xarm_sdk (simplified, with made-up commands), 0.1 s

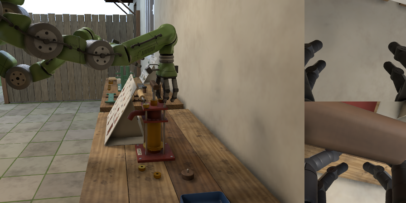R 665 11 229, 0 0 -100, -16 99 0, 26, tips 18 -21 147, 18 21 146, -18 20 146, -18 -20 146. L 578 216 368, 89 18 -41, -20 98 0, 102, tips 19 59 146, 18 -59 147, -18 -59 147, -18 58 147. Base. Camera 323 -951 482, 27 93 -25, 96 -28 0
right.set_servo_cartesian([664.7, 10.7, 228.6, -179.9, 0.0, -171.0])
right.set_gripper_position(174)
right.move_thumb(18.2, -20.6, 147.1)
right.move_index(18.4, 21.3, 146.5)
right.move_middle(-18.4, 20.4, 146.2)
right.move_ring(-18.4, -20.5, 146.3)
left.set_servo_cartesian([578.3, 216.5, 368.5, -179.8, 65.7, -168.1])
left.set_gripper_position(688)
left.move_thumb(18.8, 59.0, 146.2)
left.move_index(18.4, -59.1, 146.9)
left.move_middle(-18.4, -58.9, 146.7)
left.move_ring(-18.4, 58.5, 146.7)
base.move(0.0, 0.0, 0.0)

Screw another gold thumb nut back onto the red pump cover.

right.set_servo_cartesian([662.1, 12.4, 230.1, -179.9, 0.0, -163.3])
right.set_gripper_position(169)
right.move_thumb(18.1, -20.2, 146.9)
right.move_index(18.4, 20.3, 146.6)
right.move_middle(-18.4, 20.2, 146.2)
right.move_ring(-18.4, -20.1, 146.3)
left.set_servo_cartesian([575.6, 216.1, 369.7, -179.8, 65.8, -168.1])
left.set_gripper_position(691)
left.move_thumb(18.8, 59.2, 146.2)
left.move_index(18.4, -59.4, 146.8)
left.move_middle(-18.4, -59.2, 146.6)
left.move_ring(-18.4, 58.8, 146.7)
base.move(-0.2, 0.0, 0.0)
